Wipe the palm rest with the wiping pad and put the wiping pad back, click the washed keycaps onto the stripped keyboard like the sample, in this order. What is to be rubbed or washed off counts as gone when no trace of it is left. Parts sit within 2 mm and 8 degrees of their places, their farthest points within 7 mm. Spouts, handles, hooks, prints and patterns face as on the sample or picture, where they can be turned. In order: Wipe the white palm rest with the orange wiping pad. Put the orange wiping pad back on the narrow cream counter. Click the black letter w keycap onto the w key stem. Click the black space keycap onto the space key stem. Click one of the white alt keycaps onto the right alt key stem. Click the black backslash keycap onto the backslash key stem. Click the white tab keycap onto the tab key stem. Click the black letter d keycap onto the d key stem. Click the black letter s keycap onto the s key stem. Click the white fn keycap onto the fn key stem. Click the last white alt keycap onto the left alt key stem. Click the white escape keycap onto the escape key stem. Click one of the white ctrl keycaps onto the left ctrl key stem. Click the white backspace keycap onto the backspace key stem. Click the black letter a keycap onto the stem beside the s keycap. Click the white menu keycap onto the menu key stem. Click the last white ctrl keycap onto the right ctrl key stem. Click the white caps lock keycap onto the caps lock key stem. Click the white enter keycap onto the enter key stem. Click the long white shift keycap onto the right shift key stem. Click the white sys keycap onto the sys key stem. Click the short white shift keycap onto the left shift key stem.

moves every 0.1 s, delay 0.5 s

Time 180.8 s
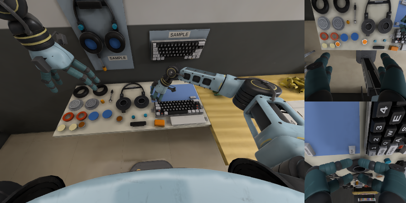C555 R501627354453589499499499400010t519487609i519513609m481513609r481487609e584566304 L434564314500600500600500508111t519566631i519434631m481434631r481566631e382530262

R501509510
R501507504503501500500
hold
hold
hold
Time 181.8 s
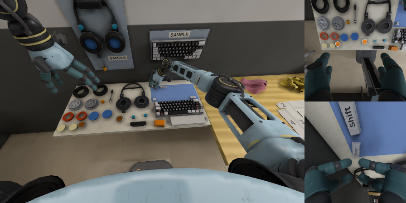C555 R499631382453587516484509402012t519486609i519514609m481514609r481486609e563568308 L434564314500600500600500508111t519566631i519434631m481434631r481566631e382530262

R501509499
hold
hold
Rt500505500i500495500m500495500r500505500
hold
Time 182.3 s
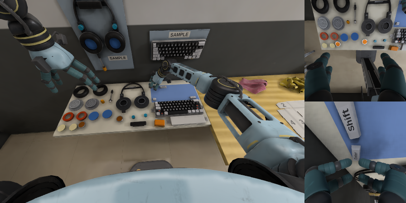C555 R499635383453587517483510402012t519486609i519514609m481514609r481486609e562570308 L434564314500600500600500508111t519566631i519434631m481434631r481566631e382530262

R500499498t500505500i500495500m500495500r500505500
Rt500499500i500501500m500495500r500505500
Rm500495500r500505500
Rt500501499i500498499m500500499r500501500
Rt500504499i500495498m500498498r500502498
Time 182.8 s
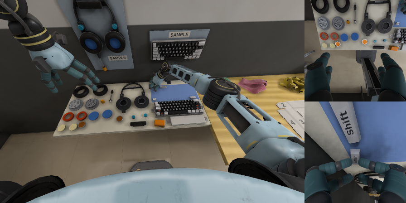C555 R499636383453587517483510402006t519489609i519511609m481511609r481489609e561570308 L434564314500600500600500508111t519566631i519434631m481434631r481566631e382530262

Rt500504498i500494497m500498497r500502497
R501499498
R501497498
R501494499i500496497
R501490499i500496498m500499499r500501499
R501487498t500503499i500497498
R501489498
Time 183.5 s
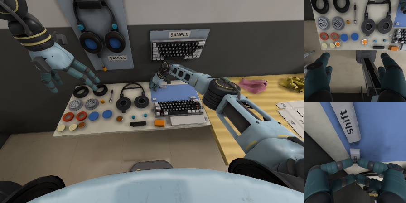C555 R499636382453587517483509402005t519490610i519511609m481507608r481494608e561570308 L434564314500600500600500508111t519566631i519434631m481434631r481566631e382530262

Rm500499500
hold
hold
hold
R504498497
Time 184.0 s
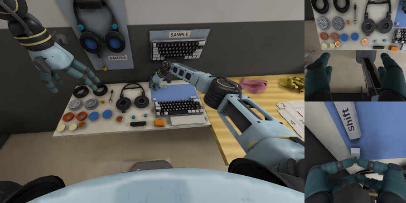C555 R499633382454587517483509402005t519490609i519511610m481507608r481494608e562569308 L434564314500600500600500508111t519566631i519434631m481434631r481566631e382530262

R509497494498499500500
R521498486494498500500
R533498477491496500500
R547497467492495500500
R558494459495494500500
R564491454497493500500
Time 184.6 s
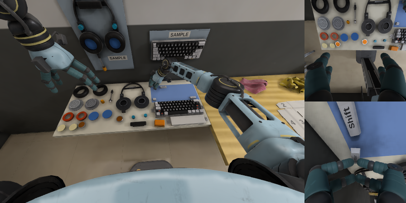C555 R499632382453587516483509402005t519490610i519511610m481507608r481494608e564568308 L434564314500600500600500508111t519566631i519434631m481434631r481566631e382530262

R566489452499492500500t500503498i500496498m500499499
R566489452499492500500i500495497m500498499
R566490452499492500500t500503497m500498498r500502499
R566493452499492500500
R566497452499492500500
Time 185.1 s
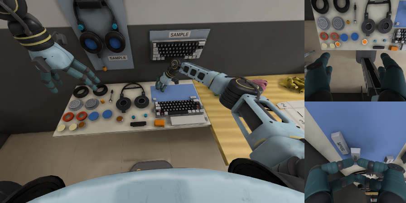C555 R515631371453588507488502401005t519490610i519511610m481507608r481494608e586568303 L434564314500600500600500508111t519566631i519434631m481434631r481566631e382530262

R564499453499492500500
R561500456499493500500
R550501464499494500500
R537502472
R523502483499497500500
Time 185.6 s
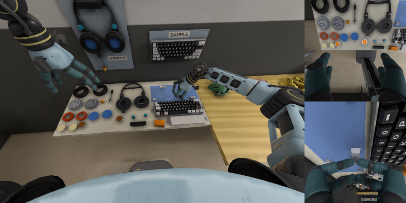C555 R539627355453588503497502400005t519490609i519511610m481507608r481494608e606565290 L434564314500600500600500508111t519566631i519434631m481434631r481566631e382530262

R512503491t500503499r500501499
R504504496t500502499i500496498m500499500
R501506498
R500507498
R500507499i500497498m500499500r500501500
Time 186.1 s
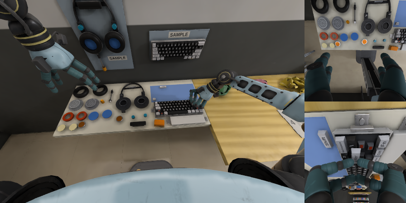C555 R561627339453588499506501400005t519490609i519511610m481507608r481494608e619560273 L434563315500600500600500508111t519566631i519434631m481434631r481566631e382530263

R500505499t500501500i500499499m500500499r500501500
Rt500499500i500502500m500501500r500499500
Rt500496500i500504500m500503499r500497499
Rm500503500r500497500
Ri500502501
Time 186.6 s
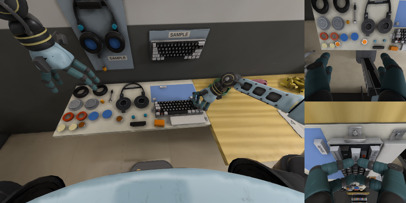C555 R564630336453588497507501400005t519490609i519511610m481507608r481494608e620560271 L434564315500600500600500508111t519566631i519434631m481434631r481566631e382530262

hold
R500497500i500499500r500499500
R500494500t500498502
R500493499t500498502
Rt500504501i500494499m500496501r500504501
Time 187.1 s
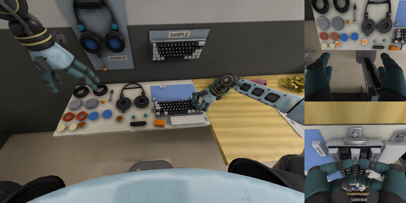C555 R564631337453588497507501400009t519488608i519514610m481510608r481491608e620561271 L434564315500600500600500508111t519566631i519434631m481434631r481566631e382530263

Rt500505499
Rt500506499i500494499m500496501r500504501
Rt500506499i500495499m500496500r500504500
R499500500t500502500i500499500m500499500r500501500
R499502500t500502498i500497498m500496497r500504497
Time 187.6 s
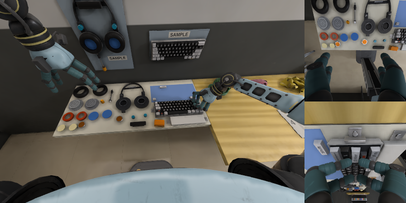C555 R564629336453588497507501400010t519487610i519513610m481510608r481491608e621560270 L434564315500600500600500508111t519566631i519434631m481434631r481566631e382530262

R500505499t500501498i500497498m500496497r500504497
R500508499t500502499i500496498m500495497r500505497
R499510499t500501500i500497499m500496498r500504498
R499513499t500502500i500497499
R499516499t500502500i500497499m500495497r500505497e497501506
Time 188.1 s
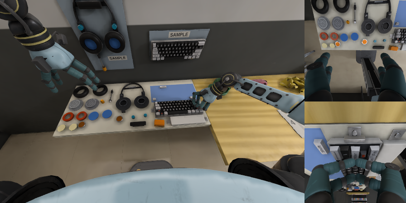C555 R564629337453588497507501400000t519493609i519507609m481507610r481494610e620560271 L434564315500600500600500508111t519566631i519434631m481434631r481566631e382530262

R500516498e498502504
Rt500501501
R501514498
hold
hold
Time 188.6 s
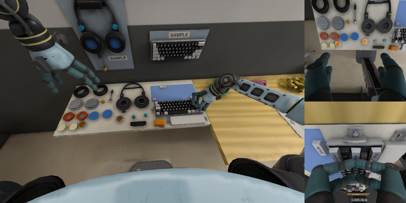C555 R564631338453588498507501400000t519494606i519506606m481506609r481494610e621561272 L434564315500600500600500508111t519566631i519434631m481434631r481566631e383530263

R501510498
R501506498
R501498498
R499491500
R492488506499501502500t500500502i500499501m500497497r500503497
R482488514500502502500t500496502i500504501m500503499r500497499
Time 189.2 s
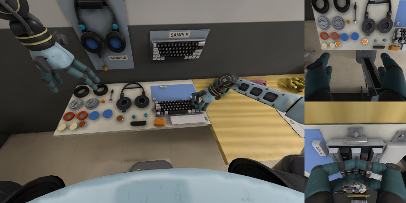C555 R565631338455589498507502400000t519495605i519506605m481506609r481494609e621560273 L434564315500600500600500508111t519566631i519434631m481434631r481566631e383530264

R468491526500504501500t500494501i500506501m500506500r500493500
R456495537500505501500i500506501m500506500
R448498546500506500500t500494500i500507501m500507500r500493500
R444499550501506500500r500495500
R441499552501507500500
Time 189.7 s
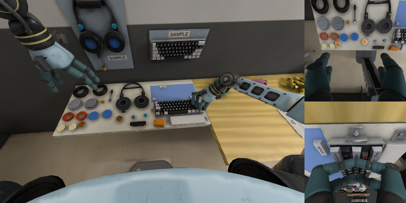C555 R563629337454589497507500400000t519494608i519506608m481506609r481494609e620560272 L434563315500600500600500508111t519566631i519434631m481434631r481566631e382529262

R441498552501507500500
R440498551501507500500
R442498550502507500500
R447500546505507500500
R455502538508506500500
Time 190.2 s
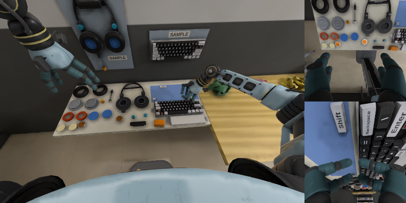C555 R544628354453588499500499400013t519485609i519515609m481515609r481486609e605565291 L434563315500600500600500508111t519566631i519434631m481434631r481566631e382529262

R468506527508504500500
R481509516507503500500
R492509507
R498507503
R500504500
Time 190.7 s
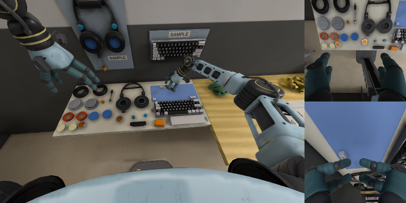C555 R522628375452588505491501400015t519485609i519516609m481515609r481485609e580567305 L434563314500600500600500508111t519566631i519434631m481434631r481566631e382529262

hold
R500501499
hold
hold
hold
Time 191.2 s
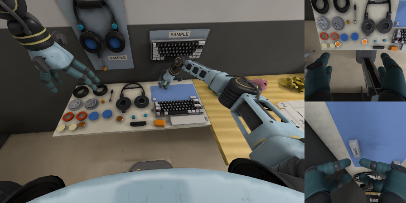C555 R515630381453587512488507401015t519485609i519516609m481515609r481485609e575568307 L434563314500600500600500508111t519566631i519434631m481434631r481566631e382529262

R500504498
R500508498
R500511498
R501511499
R501508499
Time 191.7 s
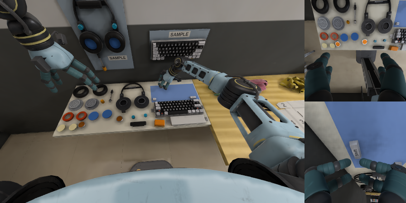C555 R515631381453587513488508401015t519485609i519516609m481515609r481485609e574568306 L434563314500600500600500508111t519566631i519434631m481434631r481566631e382529262

hold
hold
Rt500505500i500495500m500495500r500505500
hold
Rt500505500i500495500m500495500r500505500
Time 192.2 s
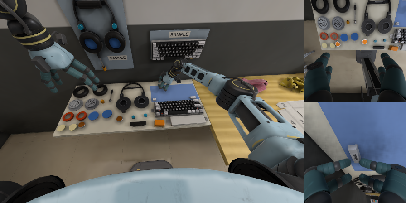C555 R515635381453587513488508401015t519485609i519516609m481515609r481485609e573570306 L434563314500600500600500508111t519566631i519434631m481434631r481566631e382529262

Rt500505500i500495500m500495500r500505500
Rt499500500i500499500m500495500r500505500
Rm500495500r500505500
Rt500501499i500498498m500499500r500501499
Rt500504498i500496497m500499498r500502498
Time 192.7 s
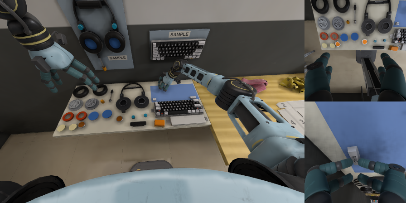C555 R515636381453587513488508401007t519489609i519512609m481512609r481488609e573570306 L434563314500600500600500508111t519566631i519434631m481434631r481566631e382530262

Ri500495497m500498497r500503497
R501497498t500504498
R501494498
R501490499
R501487499m500499499r500501499
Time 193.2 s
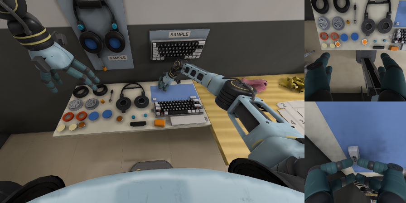C555 R515635381453587513488508401006t518489609i519511610m481507609r481493609e573570306 L434563314500600500600500508111t519566631i519434631m481434631r481566631e382530262

R500489499t500502499i500496498
hold
Rm500499500
hold
R501499498
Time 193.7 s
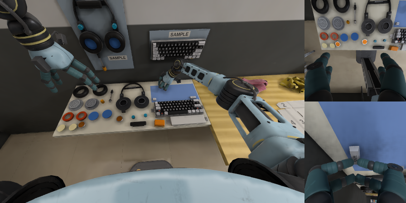C555 R515634381453587513488508401005t518490609i519511610m481507608r481494608e573570306 L434563314500600500600500508111t519566631i519434631m481434631r481566631e382529262

hold
hold
hold
R503498496498500500500
R507498492496500500500
R518498482494499500500
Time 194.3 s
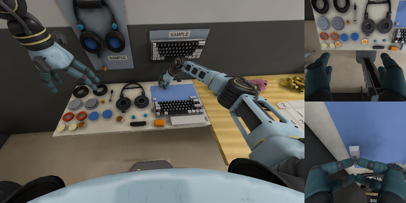C555 R515632381453587513488508401005t518490610i519511610m481507608r481494608e574569306 L434563314500600500600500508111t519566631i519434631m481434631r481566631e382529262

R529497470493498500500
R542494458e555492481
R551489449497497500500e566489471
R556487443498497500500t500503498m500499499
R558487440498496500500i500496497
R558491439499496500500i500495497m500498499
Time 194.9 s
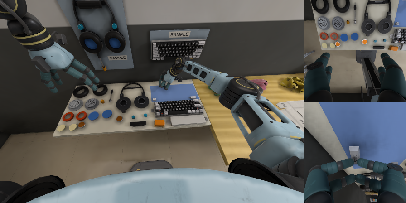C555 R517631379453588510488505401005t518490610i519511610m481507608r481494608e577568306 L434563314500600500600500508111t519566631i519434631m481434631r481566631e382529262

R557494440499496500500t500504497m500498498r500502498
R556497441499496500500
R553499444
R544500454499497500500t500503498m500498499
R533502464
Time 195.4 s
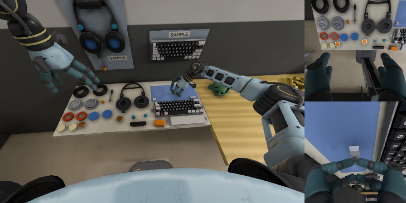C555 R538627358453588505492501400005t519490610i519511610m481507608r481494608e607564289 L434563314500600500600500508111t519566631i519434631m481434631r481566631e382530262

R520502478499498500500
R511502488
R504504495
R501506498
R500508499
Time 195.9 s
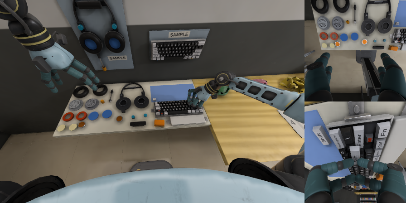C555 R559627337453588503495501400005t519490609i519511610m481507607r481494608e622558269 L434563315500600500600500508111t519566631i519434631m481434631r481566631e382530263

R500507499t500502499i500495497r500501499
R500505499t500501500i500498499m500499500
Rt500499500i500501500m500501500r500499500
Rt500497500i500504500m500503500r500497500
Rm500503500
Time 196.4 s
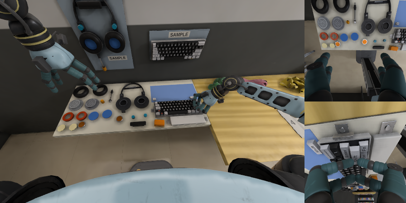C555 R563629332453588502497500400005t519490609i519511610m481507608r481494608e623558266 L434564315500600500600500508111t519566631i519434631m481434631r481566631e382530262

hold
R500499498i500503501
R500496498i500503502
R500493499i500503502
R500493499i500503502
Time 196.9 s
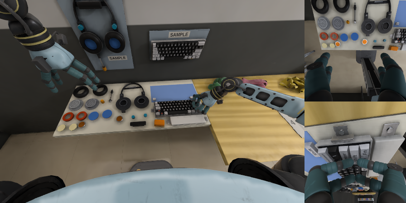C555 R563630333453588501497500400007t519489609i519512609m481508608r481492608e622558267 L434564315500600500600500508111t519566631i519434631m481434631r481566631e382530262

Rt500505500i500494499m500496501r500504501
hold
Rt500505500i500493498m500496501r500504501
Rt500505500i500494499m500496501r500503501
Rt500502500m500499500r500501500
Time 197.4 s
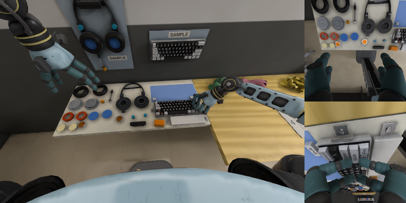C555 R563629332453588502497500400012t519487609i519515611m481510608r481491608e623558266 L434563315500600500600500508111t519566631i519434631m481434631r481566631e382530262

R500502499t500502498i500497498m500496497r500504497
R500505499t500502498i500497498m500496497
R499509499
R499511499r500504498
R499512499
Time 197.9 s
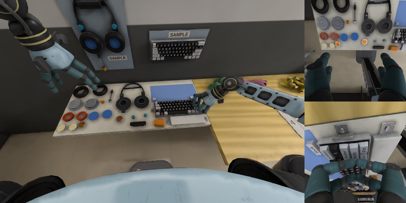C555 R563628332453588502497500400000t519494610i519508609m481507610r481493610e623558266 L434564315500600500600500508111t519566631i519434631m481434631r481566631e382530262

R500514499i500497499m500495497r500506497
R500514499t500502500
hold
hold
hold
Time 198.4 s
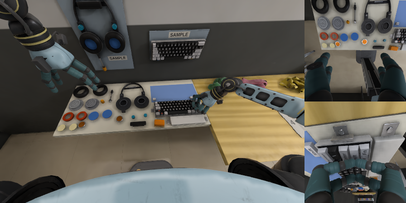C555 R563631333453588502497500400000t519495607i519506607m481506610r481494609e623558267 L434564315500600500600500508111t519566631i519434631m481434631r481566631e382530263

R501508498
R501504498
R500496499
R497489500499502502500
R488487504500508501500t500500501i500498501m500497497r500502497
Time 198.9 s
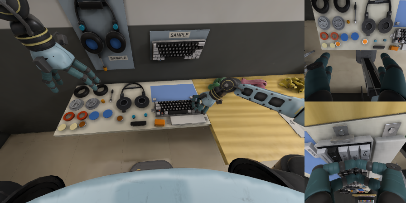C555 R564631334455589502497501400000t518495606i519507605m481506610r481495610e623559269 L434564315500600500600500508111t519566631i519434631m481434631r481566631e383530264

R475488509500516500500t500496501i500502501m500502499r500497499
R458492516500528498500t500492500i500506500m500507499r500492499
R444496522499538497500t500494501m500506500r500494500
R435499527499545497500t500493500i500508500m500508500r500492500e475510543
R430499530499548497500
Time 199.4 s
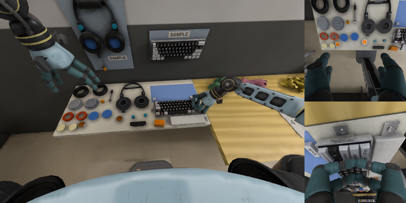C555 R562629333454589503494500400000t519495608i519507609m481506610r481495610e622558267 L434563315500600500600500508111t519566631i519434631m481434631r481566631e382529262

R429499530499550497500
R429498530499551498500
R429498529499552498500t500499500
R431498527499551498500
R438500524499547498500
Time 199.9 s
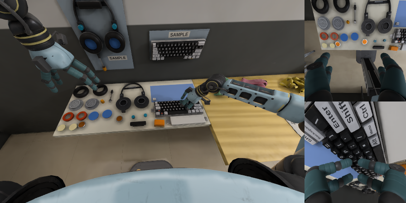C555 R541628343464591521447499415014t518485609i519515609m481515609r481486609e615562280 L434563315500600500600500508111t519566631i519434631m481434631r481566631e382530263

R447502519499540499500
R463506512499529499500
R477509506500518500500
R490510502
R497508501501504500500
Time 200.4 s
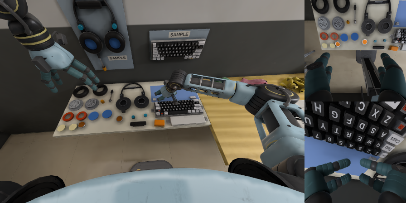C555 R514628355488593535405499470017t518483609i519516609m481516609r481484609e588568301 L434563314500600500600500508111t519566631i519434631m481434631r481566631e382529262

hold
hold
R500500499500500500500
hold
hold
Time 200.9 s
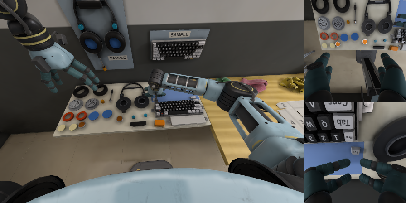C555 R504631358498593536400500496017t518483609i519517609m481516609r481484609e574571306 L434563314500600500600500508111t519566631i519434631m481434631r481566631e382530262

hold
R502505499
R502509500
R502512500
R502512499
hold
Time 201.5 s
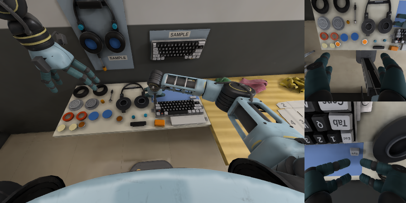C555 R504632358499593536400500497017t518483609i519517609m481516609r481484609e573572306 L434563314500600500600500508111t519566631i519434631m481434631r481566631e382530262

hold
R501501499
Rt500505500i500495500m500495500r500505500
hold
R500500499t500505500i500495500m500495500r500505500
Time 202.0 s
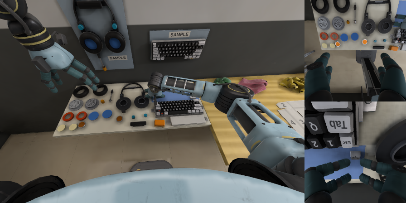C555 R504636359499593536400500497017t518483609i519516609m481516609r481484609e573574305 L434563314500600500600500508111t519566631i519434631m481434631r481566631e382530262

Rt500505500i500495500m500495500r500505500
Rt500501500i500499500m500495500r500505500
Rm500495500r500505500
Rt500500499i500500499m500495500r500505500
Rt500502499i500497498m500499499r500501499
